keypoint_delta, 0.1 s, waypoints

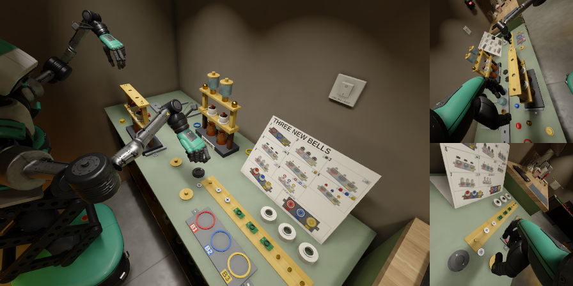R -47 533 557, 1 100 -1, 79 -1 -61, 21, tips 17 22 106, 17 72 108, 6 43 74, -10 40 66, -21 39 60. L -484 323 1010, 2 100 0, -87 2 50, 43, tips 15 -18 125, 24 -76 125, 7 -76 126, -10 -40 66, -22 -39 59. Base. Camera 1443, 3 62 78, 100 -4 0

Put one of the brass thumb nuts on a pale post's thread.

R509576491499500509497500493t499500500i500500500m500500501r500500500l500500500 L500501500497499503503499496t500500500i500500500m500500500r500500500l500500500 B500501500
